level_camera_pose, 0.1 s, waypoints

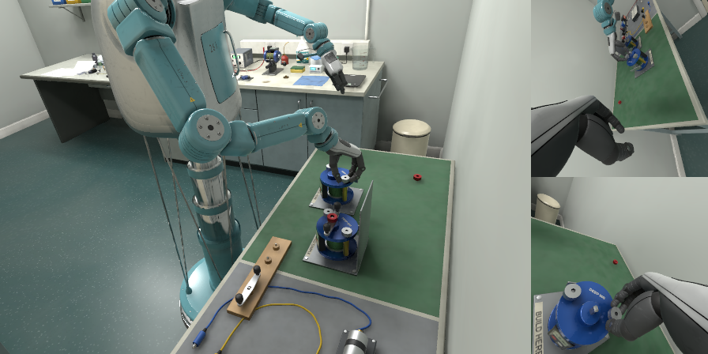R 177 554 843, 0 100 0, 99 0 17, 19, tips 15 29 124, 24 64 125, 5 63 124. L 237 446 1274, 33 94 8, -25 0 97, 11, tips 16 -28 124, 16 -65 125, 6 -43 74. Base. Camera 656, -5 53 84, 100 9 0
R544639461500600500599500517019t500500500i500500500m500500500 L559611569533594508475500597011t500500500i500500500m500500500 B500500500

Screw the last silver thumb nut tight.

R544639461500600500576500565024t500499500i500504500m500503500 L560611569533594509474500597011i500501500m500500499 B500499500
